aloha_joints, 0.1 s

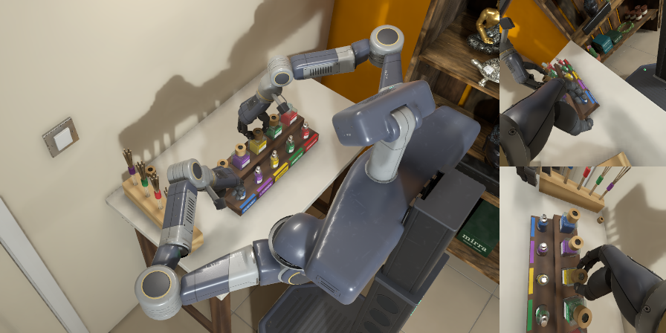R joints 47 100 -96 96 103 -59 -9, 481 -147 139, -13 -18 -97, 57 79 -22, 26, tips 14 25 124, 24 66 125, 6 66 125, -10 42 56, -22 42 51. L joints 52 88 -89 105 117 -67 -53, 384 100 143, 0 -1 -100, 18 98 -1, 41, tips 15 -19 124, 24 -75 125, 6 -75 125, -10 -41 66, -21 -39 60. Torso joints 532. Base. Camera -169 692 1382, 38 -47 -80, -77 -64 1
[0.911, 1.539, -1.554, 1.825, 2.050, -1.171, -0.933, 0.43, 0.015, -0.019, 0.124, 0.024, -0.075, 0.125, 0.006, -0.075, 0.125, -0.010, -0.041, 0.066, -0.021, -0.039, 0.060, 0.825, 1.752, -1.683, 1.667, 1.802, -1.026, -0.151, 0.27, 0.014, 0.025, 0.124, 0.024, 0.066, 0.125, 0.006, 0.066, 0.125, -0.010, 0.042, 0.056, -0.022, 0.042, 0.051, 0.532, 0.000, 0.000, 0.000]

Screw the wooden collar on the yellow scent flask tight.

[0.910, 1.539, -1.555, 1.824, 2.049, -1.170, -0.933, 0.43, 0.015, -0.019, 0.124, 0.023, -0.074, 0.125, 0.006, -0.075, 0.125, -0.010, -0.041, 0.066, -0.021, -0.039, 0.060, 0.836, 1.749, -1.674, 1.765, 1.556, -1.048, 0.424, 0.12, 0.019, 0.046, 0.118, 0.023, 0.056, 0.122, 0.006, 0.056, 0.121, -0.010, 0.042, 0.056, -0.021, 0.042, 0.051, 0.533, 0.000, 0.000, 0.000]
